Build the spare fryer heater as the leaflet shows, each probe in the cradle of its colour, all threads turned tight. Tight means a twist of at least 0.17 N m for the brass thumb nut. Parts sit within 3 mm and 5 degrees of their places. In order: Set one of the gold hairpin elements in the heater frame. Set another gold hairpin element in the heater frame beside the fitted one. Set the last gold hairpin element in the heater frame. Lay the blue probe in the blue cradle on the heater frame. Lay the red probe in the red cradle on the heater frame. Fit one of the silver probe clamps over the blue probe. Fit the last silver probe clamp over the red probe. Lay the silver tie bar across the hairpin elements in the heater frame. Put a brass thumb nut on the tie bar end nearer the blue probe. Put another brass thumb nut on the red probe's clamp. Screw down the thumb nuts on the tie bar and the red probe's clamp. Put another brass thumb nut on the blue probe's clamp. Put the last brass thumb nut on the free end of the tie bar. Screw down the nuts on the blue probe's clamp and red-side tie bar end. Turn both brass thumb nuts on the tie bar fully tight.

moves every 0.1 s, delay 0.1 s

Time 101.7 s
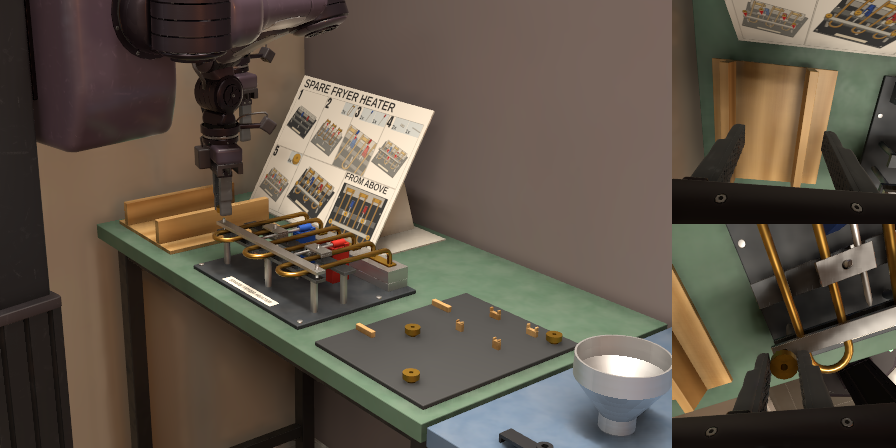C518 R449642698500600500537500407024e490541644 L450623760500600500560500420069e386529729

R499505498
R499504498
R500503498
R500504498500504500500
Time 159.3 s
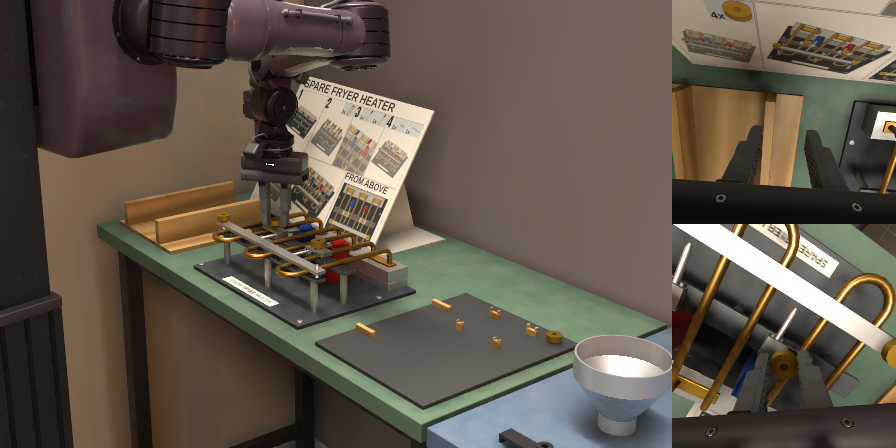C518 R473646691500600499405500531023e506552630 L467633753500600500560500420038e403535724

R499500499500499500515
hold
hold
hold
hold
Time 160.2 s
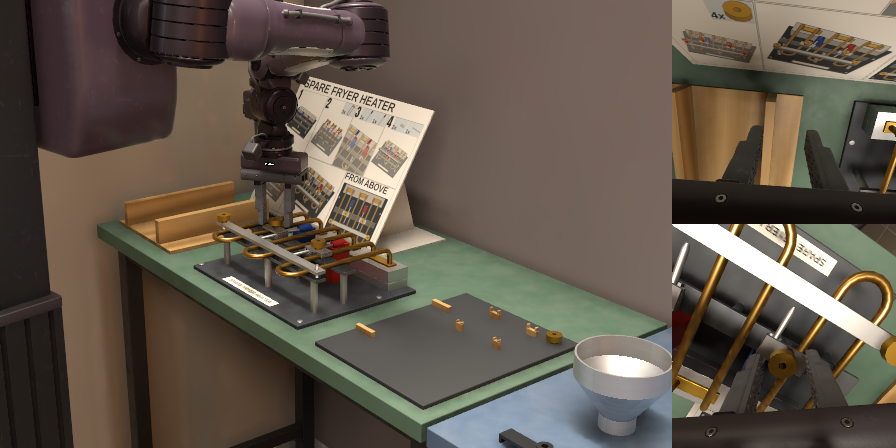C518 R473645691500600499405500530038e506552631 L467633753500600500560500420038e403535724

R516483488501492500500e513478489
R530492478500484500500e519478480
R539497472500479500500e522478475
R542499469500477500500
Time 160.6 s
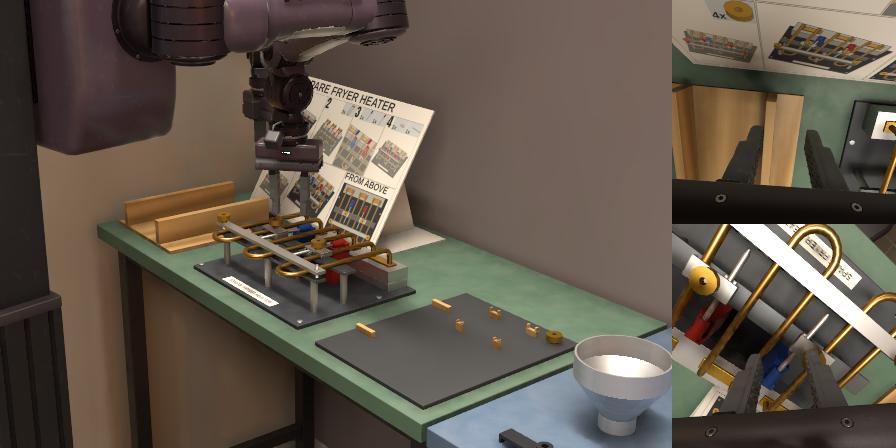C518 R482639685500600500401500514038e512542626 L467633753500600500560500420038e404534724

R542499469500477500500
R542499469500477500500
R541499469499477500500
R541499470499477500500
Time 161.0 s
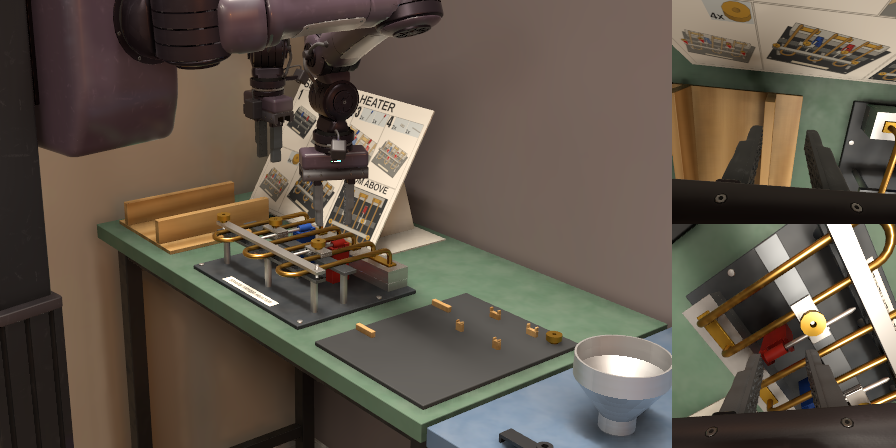C518 R501639671500600500402500478038e521536610 L467633753500600500560500420038e403535724

R542500470500477500500
R542500470500478500500
R542499470500477500500
R542499470500477499500
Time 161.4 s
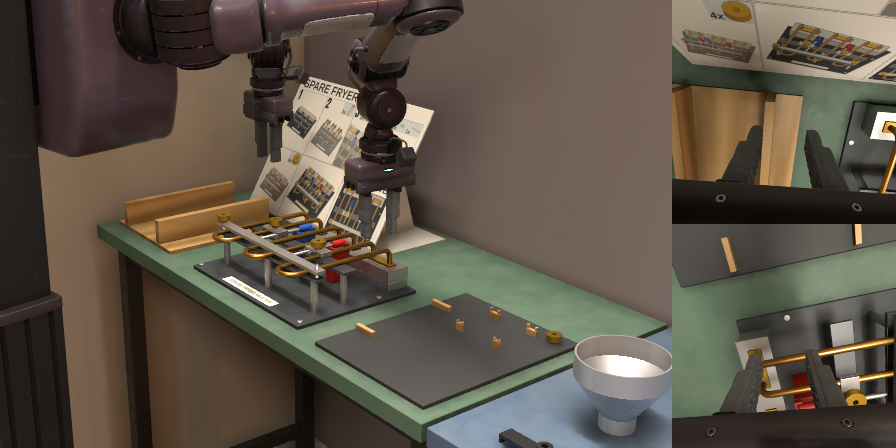C518 R520639657500600499416499446038e526533595 L467633753500600500560500420038e403535724

R541499470500477499500e504500473
R541499470500477500500e503502474
R541499470500477500500e502506477
R542499471500477499500e501507481
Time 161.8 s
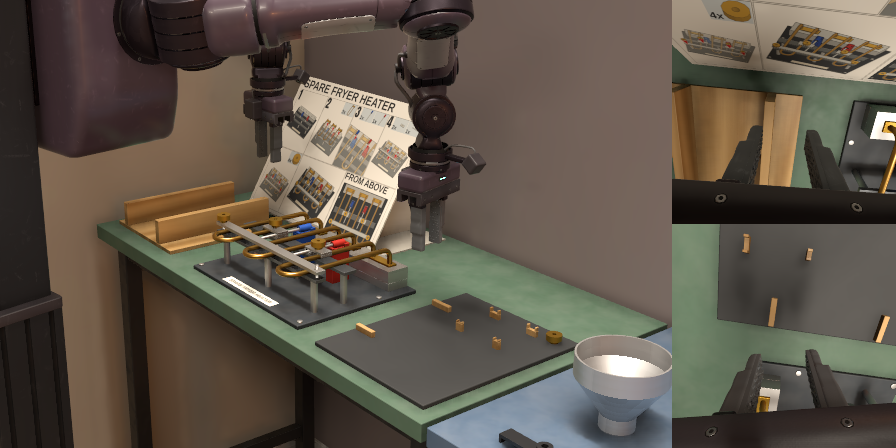C518 R539639644500600500440500420038e528532582 L467633753500600500560500420038e403535724

R541500470500477499500e500505485
R541499470500477499500e500507485
R541499471500477499500e500506491
R540499470500476500500e500505496
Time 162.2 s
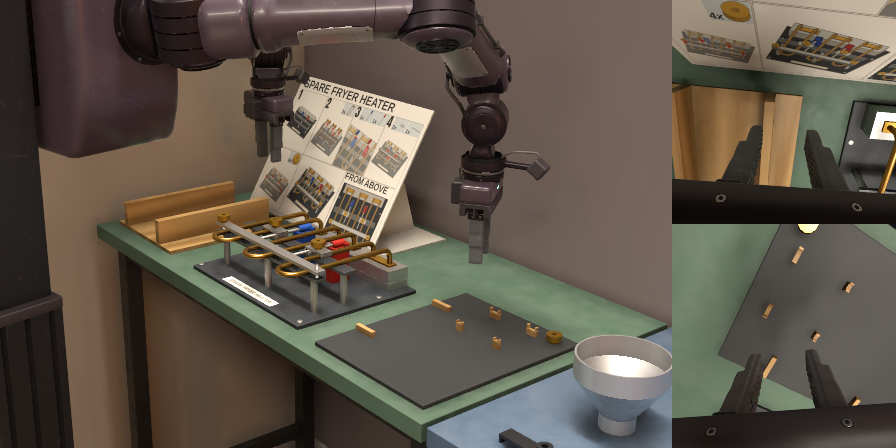C518 R558639631500600500472500404038e528534572 L467633753500600500560500420038e403535724

R540499471500477500500e500507501
R538500472500478499500e500509504
R534504475500480499500e502510507
R528510479500484499500
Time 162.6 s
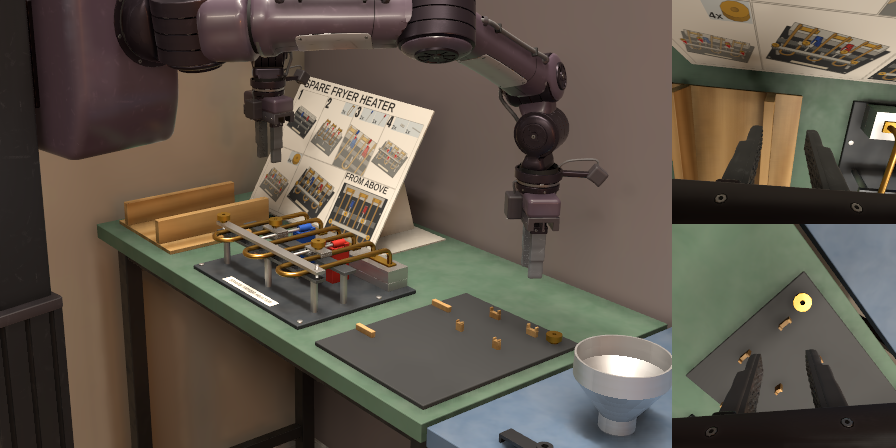C518 R576640618500600500506500400038e528537569 L467633753500600500560500420038e403535724

R517523487500489499500
R508532494500494499500
R502529497
R499520499
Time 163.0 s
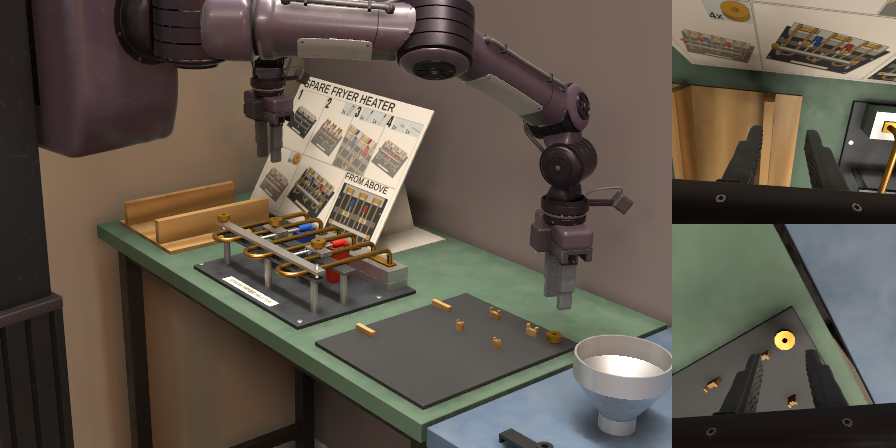C518 R583651613500600500520500402038e528543574 L467633753500600500560500420038e403535724

R498510500
R498502499500500500500
hold
R498498500
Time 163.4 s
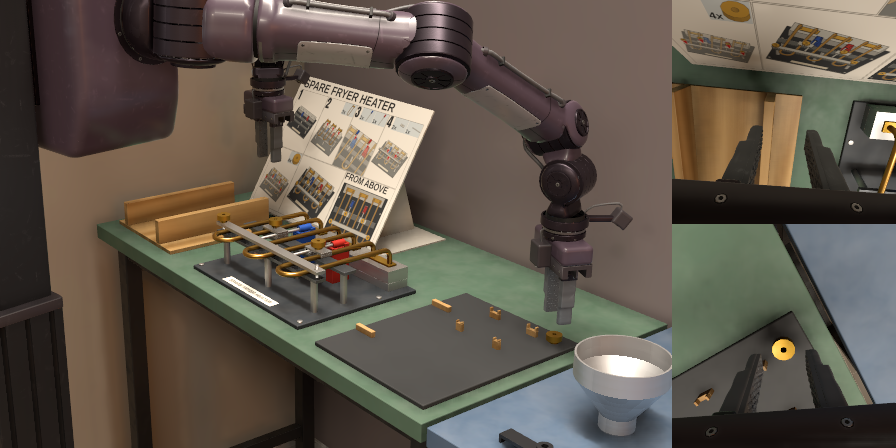C518 R583655613500600500520500402038e528546576 L467633753500600500560500420038e403535724

hold
hold
R497498500
hold
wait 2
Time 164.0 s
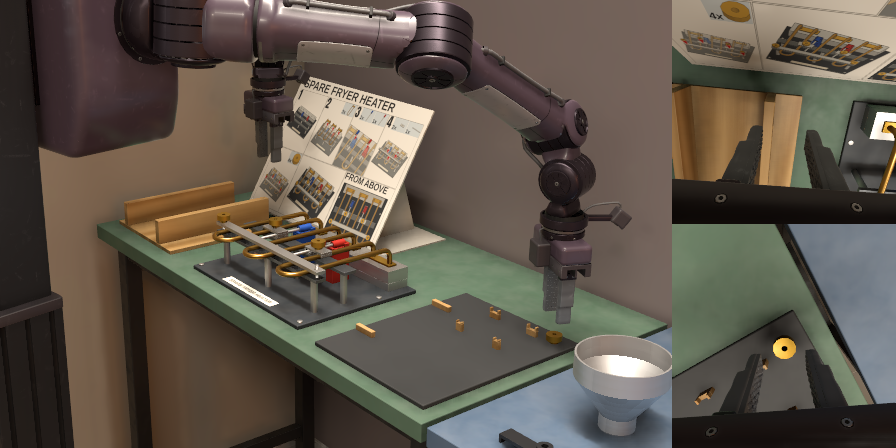C518 R583655613500600500520500402038e528546576 L467633753500600500560500420038e403535724

R498505499
R498512499
R497516500
R498516500
